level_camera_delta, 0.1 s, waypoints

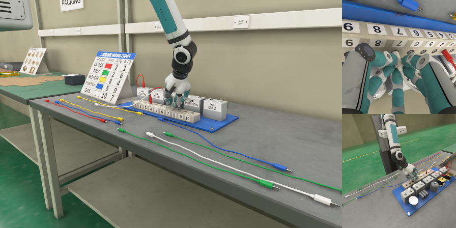R 15 229 938, -14 84 52, -21 -54 82, 14, tips 0 -18 141, 14 1 147, 5 13 145, -10 10 145, -13 -5 148. Camera 302, 0 29 96, 100 -2 0

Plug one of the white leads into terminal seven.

R500470490497509506527t500488504i512491499m512510501r494512500l487496499
